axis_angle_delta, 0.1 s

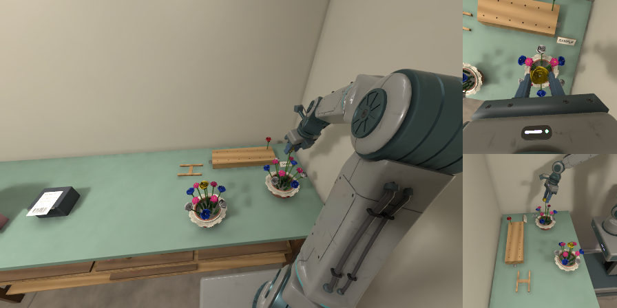R 532 -152 267, 33 9 -94, 26 -96 0, 35. Base. Camera 7 142 736, 74 -7 -67, -10 -100 0

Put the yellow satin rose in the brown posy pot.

position: 0.0 0.0 -1.4; rotation: -0.90 -0.41 -0.14 0.1; gripper: 3.0
base: 0.0 0.0 0.0
